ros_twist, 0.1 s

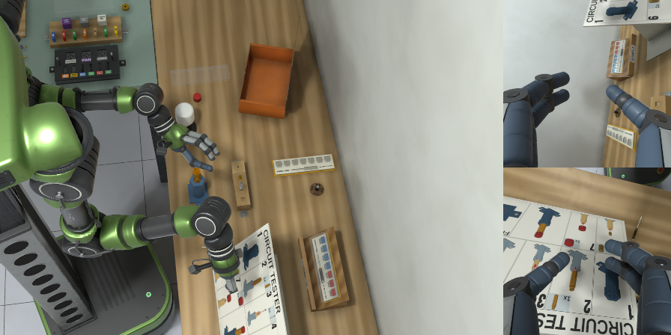R 321 -431 1098, 0 0 -100, 5 100 0, 42, tips 0 -30 145, 12 29 147, -12 29 146. L 431 -121 1096, 46 -89 -7, -25 -5 -97, 44, tips 0 32 146, 12 -29 147, -12 -29 147. Camera 96 -885 2705, 24 38 -89, 89 -46 4

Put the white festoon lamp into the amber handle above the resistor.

right_twist: {linear: {x: 0.000, y: 0.000, z: 0.000}, angular: {x: 0.00, y: 0.00, z: 0.00}}
right_gripper: {position: 0.042}
right_thumb: {thumb_x: 0.000, thumb_y: 0.000, thumb_z: 0.000}
right_index: {index_x: 0.000, index_y: 0.000, index_z: 0.000}
right_middle: {middle_x: 0.000, middle_y: 0.000, middle_z: 0.000}
left_twist: {linear: {x: 0.021, y: -0.021, z: -0.017}, angular: {x: 0.49, y: -0.50, z: -0.48}}
left_gripper: {position: 0.034}
left_thumb: {thumb_x: 0.000, thumb_y: -0.014, thumb_z: 0.001}
left_index: {index_x: 0.000, index_y: 0.000, index_z: 0.000}
left_middle: {middle_x: 0.000, middle_y: 0.000, middle_z: 0.000}
